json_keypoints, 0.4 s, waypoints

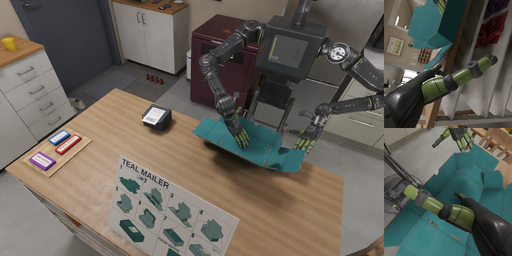R 484 -101 881, -17 -35 -92, -2 94 -35, 96, tips 123 19 41, 27 144 97, 1 154 101, -18 145 97, -38 123 85. L 366 275 840, 36 34 -87, -86 48 -17, 96, tips 123 -19 41, 27 -144 96, 16 -125 121, -18 -145 98, -38 -123 85. Base. Camera 1265 97 1702, -62 -33 -71, -49 87 3
{"right": {"points": [504.1, -59.0, 991.6, 484.6, -155.3, 901.6, 482.5, -46.7, 860.7], "thumb": [123.2, 19.0, 41.2], "index": [26.6, 144.0, 96.6], "middle": [1.1, 154.1, 101.4], "ring": [-17.9, 144.7, 97.1], "little": [-38.3, 123.1, 84.5]}, "left": {"points": [323.3, 233.9, 944.0, 316.6, 302.6, 830.0, 416.3, 246.6, 849.3], "thumb": [123.3, -18.9, 41.1], "index": [27.2, -144.2, 96.4], "middle": [16.1, -125.4, 121.4], "ring": [-18.2, -144.5, 97.5], "little": [-38.0, -123.4, 84.7]}, "base": [0.0, 0.0, 0.000]}

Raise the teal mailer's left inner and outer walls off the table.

{"right": {"points": [509.8, -57.0, 978.6, 489.3, -157.6, 893.7, 485.3, -51.2, 847.7], "index": [26.5, 144.0, 96.6], "middle": [12.8, 147.5, 107.1], "ring": [-18.0, 144.7, 97.0], "little": [-38.3, 123.0, 84.6]}, "left": {"points": [367.1, 216.4, 1009.0, 346.5, 261.2, 885.1, 448.1, 208.2, 903.4], "thumb": [123.8, -18.9, 41.2], "index": [26.9, -148.0, 90.8], "middle": [-0.5, -155.0, 99.2], "ring": [-17.8, -146.1, 95.9]}, "base": [1.8, 0.0, -0.003]}
